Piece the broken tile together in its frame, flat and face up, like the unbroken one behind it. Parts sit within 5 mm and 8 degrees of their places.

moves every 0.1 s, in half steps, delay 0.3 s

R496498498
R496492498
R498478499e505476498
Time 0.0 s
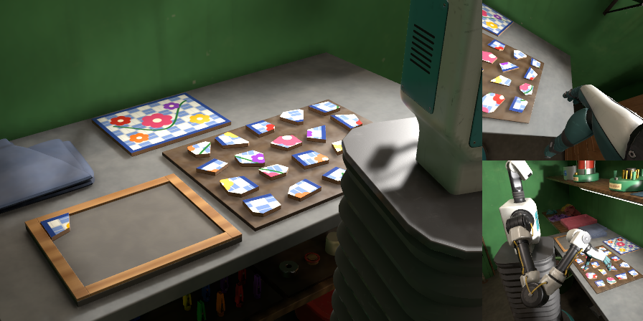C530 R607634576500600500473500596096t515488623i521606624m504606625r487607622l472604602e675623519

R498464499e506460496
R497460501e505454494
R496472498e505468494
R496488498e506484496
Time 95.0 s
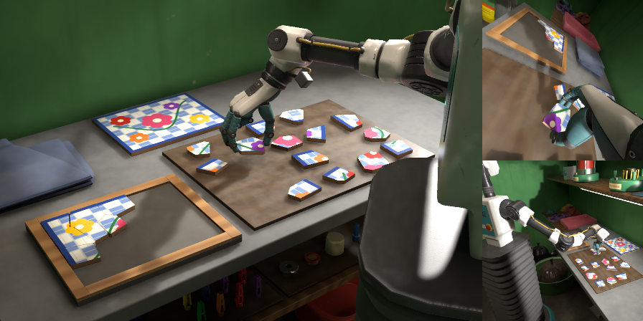C530 R500675570500600500404500472056t515512624i524582625m507583625r490541558l479540552e580612526

R499494497
Rr500501499
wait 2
B499504500
B495514500
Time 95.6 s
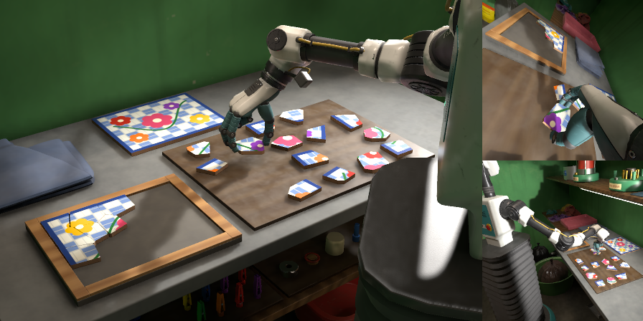C530 R500674570500600500404500472056t515512624i524582625m507583625r490542556l478541551e579612526

B490526501
B487533501
B488531500
R504494495502500501500 B491522500
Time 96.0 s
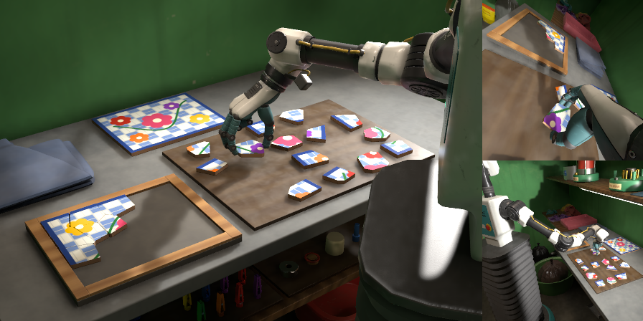C530 R500675565500600499404500472056t515512624i524582625m507583625r490542556l478541551e580612519

hold
hold
hold
hold
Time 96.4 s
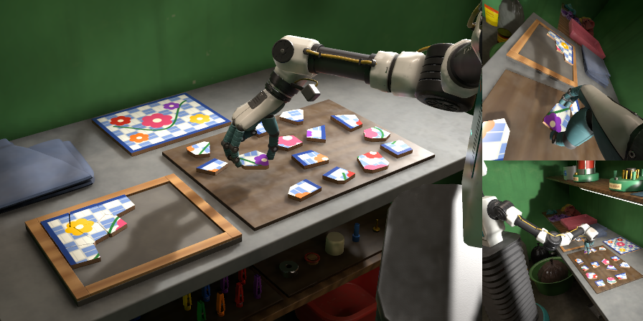C530 R502673552500600501404500472056t515512624i524582625m507583625r490542556l478541551e581612509

hold
hold
hold
hold
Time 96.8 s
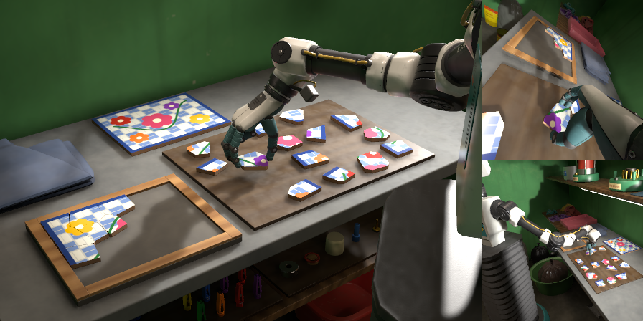C530 R501675555500600500404500472056t515512624i524582625m507583625r490542556l478541551e581612510

hold
hold
R484492482500508500500
R467484461501516503500
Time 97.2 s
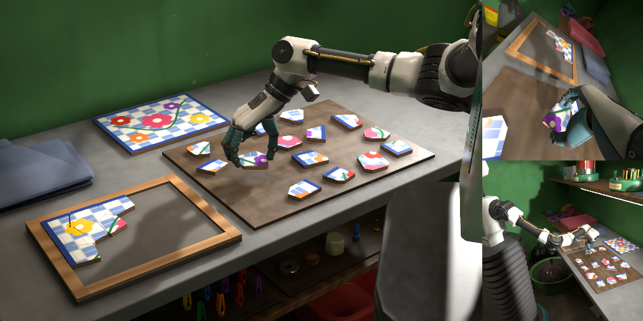C530 R501674554500600500404500472056t515512624i524582625m507583625r490542556l478541551e581612510

R448484440500526504500
R433486424500536504500
R422490415499540506500
R418494413501542507500
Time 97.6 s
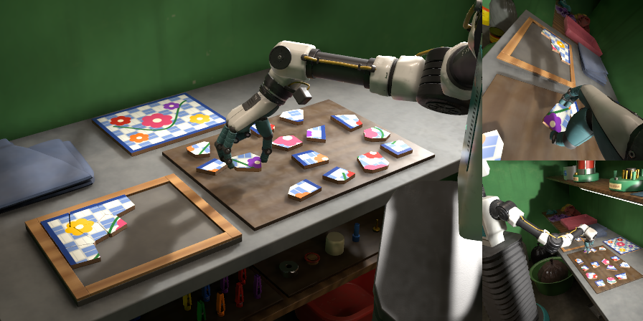C530 R493672545498600500401498485056t515512624i524582625m507583625r490542556l478541551e584615507

R416496414501542507500
R417496415502542505500
R419496416502542505500
R420496414504542506500
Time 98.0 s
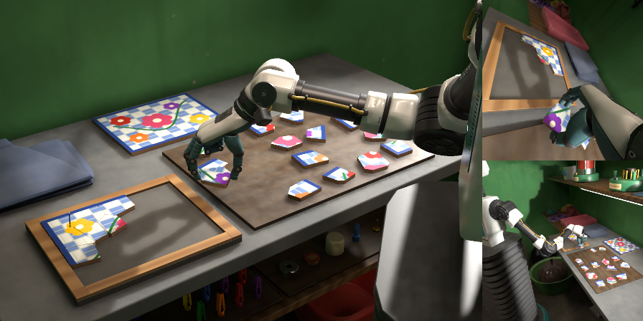C530 R478672530494600501401494512056t515512624i524582625m507583625r490542556l478541551e577630492

R420498414504542506500
R418500413505542504500
R418504413505542504500
R420506414505542504500
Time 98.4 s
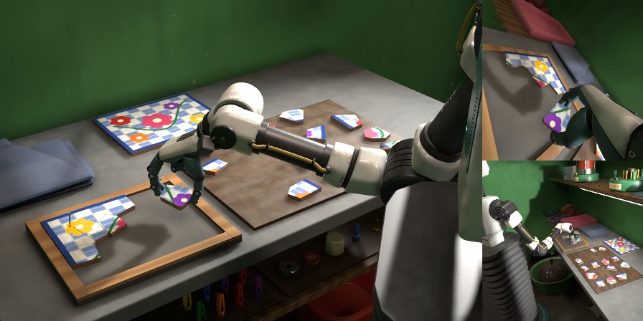C530 R461672512491599504409490541056t515512624i524582625m507583625r490542556l478541551e559640467

R429506423505538504500
R444504438505530502500
R463504460504520502500
R478504475503512503500
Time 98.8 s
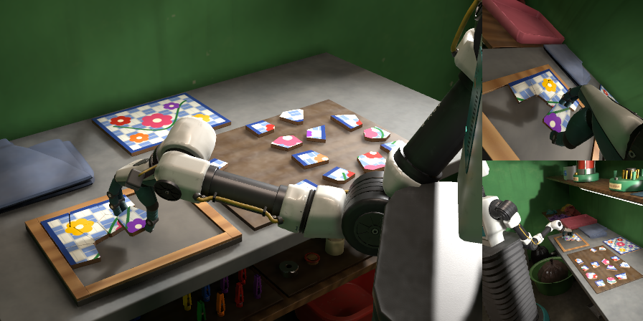C530 R443674493490599510427486567056t515512624i524582625m507583625r490542556l478541551e542637445

R491502490
hold
R501496498500500500500
hold
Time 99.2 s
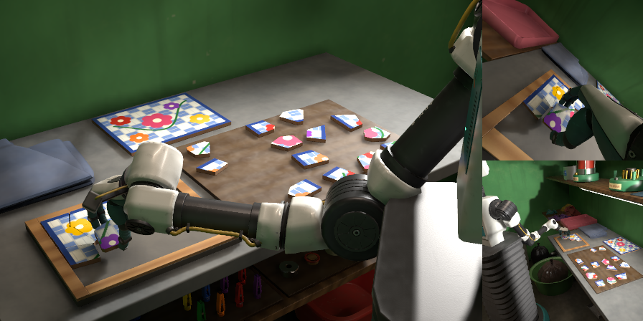C530 R439675489490599512433484573056t515512624i524582625m507583625r490542556l478541551e536634440

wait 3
R503496497
Rt501509500m500493499r500501499l500501500
hold
hold
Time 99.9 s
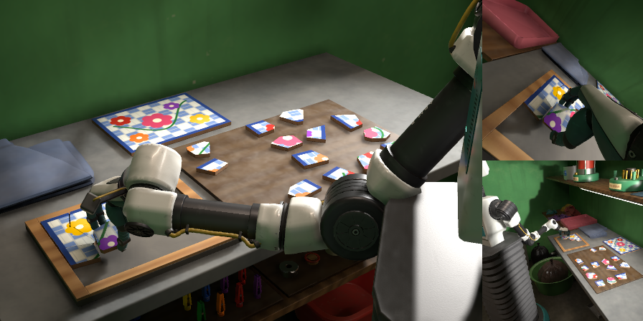C530 R439675489490599512433484573056t515512624i524582625m507583625r490542556l478541551e536634440

R503502497
R504508495
R503514497
R503514499
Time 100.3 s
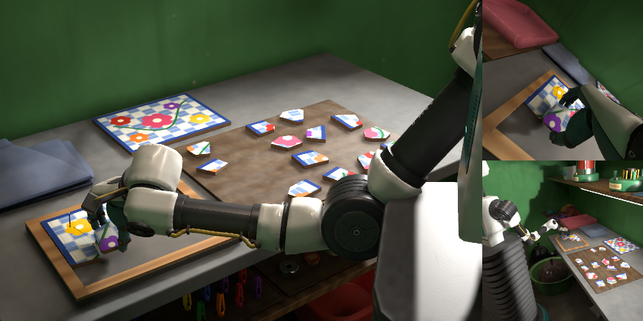C530 R439675488490599512433484573056t516511625i524581625m507582625r490543556l478542551e537634440

R503510499
R501506498
hold
hold
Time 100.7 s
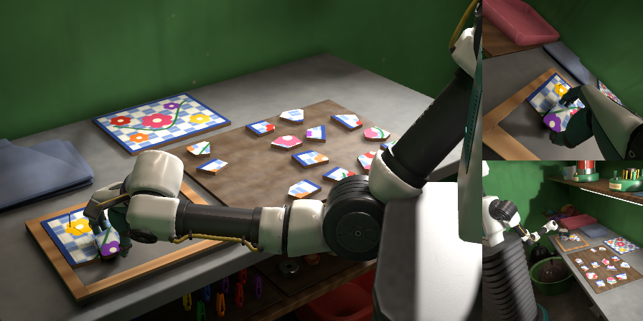C530 R439679488490599512433484573056t516511625i524581625m507582625r490543556l478542551e537634440

R498498499
R497498501
hold
hold
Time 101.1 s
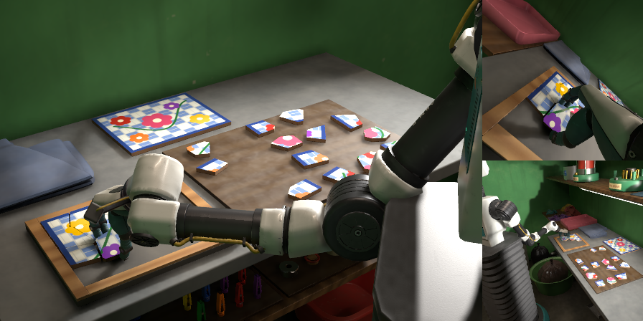C530 R439679488490599512433485573056t516511625i524581625m507582625r490543556l478542551e537634441

R501498498
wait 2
R501500498t500504499i500499500m500497499
Rt500499500i500499500m500499500
Rt500498500i500502500m500502500
R501500498t500496500i500505500m500504500
